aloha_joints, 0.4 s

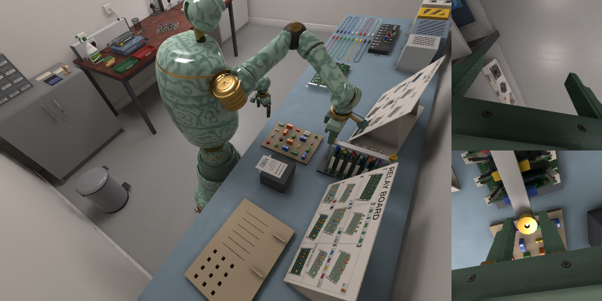R joints 116 -15 114 112 58 78 -50, 387 -456 971, 1 0 -100, -89 -45 -1, 32. L joints 14 -3 -23 91 43 -122 65, 398 105 706, 0 0 -100, 0 100 0, 110. Torso joints 326. Base. Camera -166 -869 1697, 16 62 -77, 89 -42 -15
[0.252, -0.044, -0.394, 1.590, 0.744, -2.133, 1.134, 1.00, 2.021, -0.256, 1.989, 1.958, 1.017, 1.359, -0.878, 0.29, 0.326, 0.000, 0.000, 0.000]

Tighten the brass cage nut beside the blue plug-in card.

[0.252, -0.044, -0.394, 1.590, 0.744, -2.133, 1.134, 1.00, 1.974, -0.278, 1.941, 1.962, 1.032, 1.420, -0.631, 0.00, 0.326, 0.000, 0.000, 0.000]
